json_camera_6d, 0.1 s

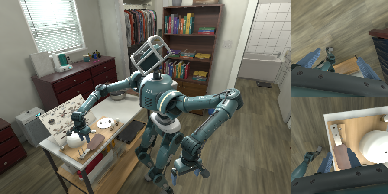R -426 305 1073, 3 86 50, -92 -17 34, 44. L 185 372 701, 3 87 49, -94 19 -29, 110. Base. Camera 906, -4 -87 -49
{"right": {"position": [-0.426, 0.305, 1.073], "rotation": [-0.380, 0.475, -0.794, -0.925, -0.168, 0.342], "gripper": 0.044}, "left": {"position": [0.185, 0.372, 0.701], "rotation": [0.343, 0.456, -0.821, -0.939, 0.191, -0.286], "gripper": 0.110}, "base": [0.000, 0.000, 0.000]}

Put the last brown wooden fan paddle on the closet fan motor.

{"right": {"position": [-0.426, 0.309, 1.065], "rotation": [-0.341, 0.479, -0.808, -0.939, -0.146, 0.310], "gripper": 0.044}, "left": {"position": [0.185, 0.372, 0.701], "rotation": [0.343, 0.456, -0.821, -0.939, 0.191, -0.286], "gripper": 0.110}, "base": [0.000, 0.000, 0.000]}
